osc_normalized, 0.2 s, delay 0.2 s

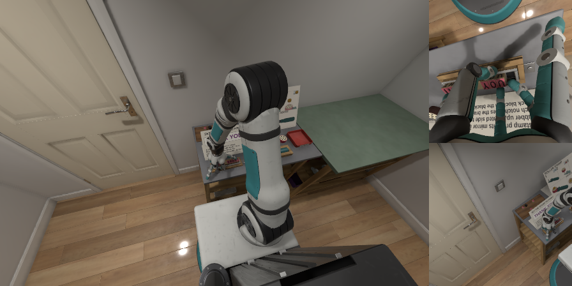R 422 48 34, 3 -8 -100, 93 37 -1, 32, tips 0 -23 147, 104 -34 137, 14 18 145, -16 22 147, -106 -34 135. Base. Camera 14 170 818, 59 -14 -80, -23 -97 0

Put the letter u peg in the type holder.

[-0.001, -0.002, 0.005, 0.000, 0.000, 0.000, 0.55, 0.000, 0.000, 0.000, 0.000, 0.000, 0.000, 0.000, 0.000, 0.000, 0.000, 0.000, 0.000, 0.000, 0.000, 0.000, 0.000, 0.000, 0.000]
